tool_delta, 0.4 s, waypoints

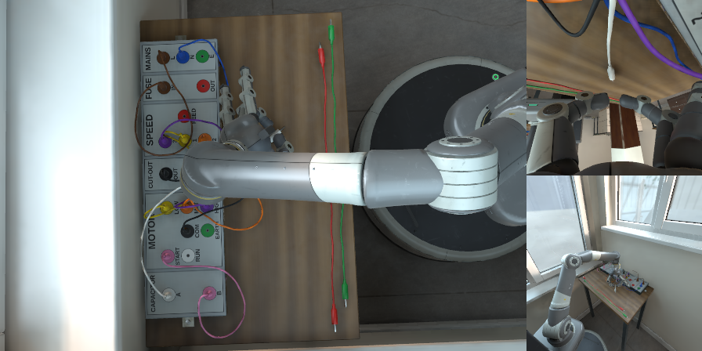R 6 1316 244, 40 82 41, -60 -10 80, 15, tips 0 -20 158, 30 125 157, 0 18 160, -30 125 156. Base. Camera 1373, -1 99 12, 100 1 0

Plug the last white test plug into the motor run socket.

R503499501499502501500t500500501i500500500m500500500r500500500
